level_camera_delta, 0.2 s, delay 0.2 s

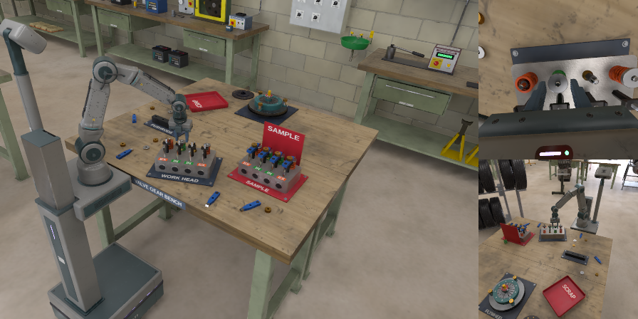R -237 942 1594, 2 98 18, 99 1 -15, 42. Base. Camera 2050, 3 55 83, 100 -6 0

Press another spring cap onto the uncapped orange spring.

R491478536501502500500 B500500500
